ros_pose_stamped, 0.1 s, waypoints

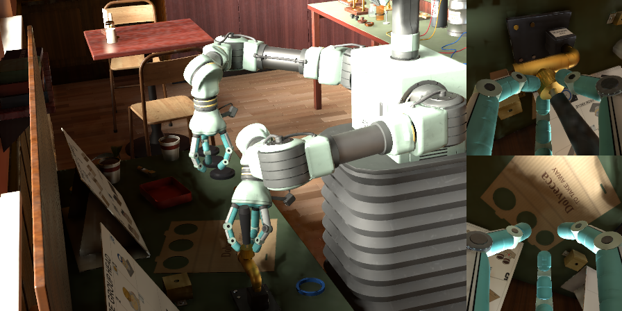R 470 -183 225, 0 0 -100, 0 100 0, 36, tips 0 -26 146, 23 13 147, -23 13 147. L 450 88 123, 25 42 -87, -52 82 25, 24, tips 0 23 145, 10 -8 142, -20 -13 146. Base. Camera 791 1542 952, -20 -91 -37, -97 24 -7
right_pose: {position: {x: 0.4704, y: -0.1833, z: 0.2253}, orientation: {x: -0.002, y: 1.000, z: -0.002, w: 0.001}}
right_gripper: {position: 0.0362}
right_thumb: {thumb_x: 0.0000, thumb_y: -0.0258, thumb_z: 0.1465}
right_index: {index_x: 0.0226, index_y: 0.0132, index_z: 0.1465}
right_middle: {middle_x: -0.0227, middle_y: 0.0132, middle_z: 0.1465}
left_pose: {position: {x: 0.4496, y: 0.0881, z: 0.1225}, orientation: {x: -0.244, y: 0.936, z: 0.179, w: 0.178}}
left_gripper: {position: 0.0240}
left_thumb: {thumb_x: 0.0000, thumb_y: 0.0232, thumb_z: 0.1448}
left_index: {index_x: 0.0100, index_y: -0.0081, index_z: 0.1415}
left_middle: {middle_x: -0.0198, middle_y: -0.0134, middle_z: 0.1458}
base: {forward: 0.0000, left: 0.0000, turn_left: 0.000}

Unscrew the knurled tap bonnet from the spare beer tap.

right_pose: {position: {x: 0.4703, y: -0.1840, z: 0.2249}, orientation: {x: -0.002, y: 1.000, z: -0.003, w: -0.001}}
right_gripper: {position: 0.0363}
right_thumb: {thumb_x: 0.0000, thumb_y: -0.0260, thumb_z: 0.1465}
right_index: {index_x: 0.0229, index_y: 0.0135, index_z: 0.1466}
right_middle: {middle_x: -0.0229, middle_y: 0.0135, middle_z: 0.1466}
left_pose: {position: {x: 0.4514, y: 0.0907, z: 0.1218}, orientation: {x: -0.239, y: 0.937, z: 0.181, w: 0.182}}
left_gripper: {position: 0.0285}
left_thumb: {thumb_x: 0.0000, thumb_y: 0.0262, thumb_z: 0.1448}
left_index: {index_x: 0.0130, index_y: -0.0091, index_z: 0.1415}
left_middle: {middle_x: -0.0228, middle_y: -0.0134, middle_z: 0.1458}
base: {forward: 0.0001, left: 0.0000, turn_left: 0.000}
